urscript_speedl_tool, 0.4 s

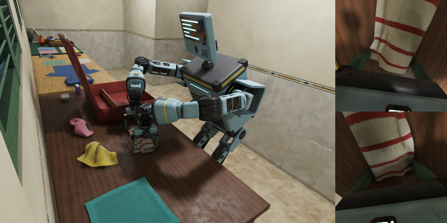R -155 640 1046, 1 100 -1, -93 0 -36, 108. L -79 639 843, 1 100 0, 94 -1 35, 108. Base. Camera 654, 3 45 89, 100 -6 0

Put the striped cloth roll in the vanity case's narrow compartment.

speedl(in_tool([0.001, -0.008, 0.001, 0.00, 0.00, 0.00]), a=5) # right
rq_move(24) # right
speedl(in_tool([0.000, 0.007, 0.000, 0.00, 0.00, 0.00]), a=5) # left
rq_move(24) # left
set_base([0.000, 0.000, 0.000])
